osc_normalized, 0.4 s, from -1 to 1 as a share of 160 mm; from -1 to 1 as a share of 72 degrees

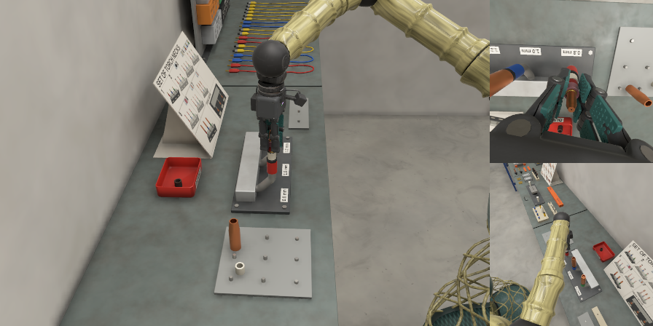R 727 -196 188, 1 0 -100, 40 92 1, 16. Base. Camera 825 870 879, -2 -82 -58, -100 6 -5

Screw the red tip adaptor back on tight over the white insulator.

[0.000, 0.000, 0.000, 0.004, 0.005, -0.632, 1.00, 0.000, 0.000, 0.000]
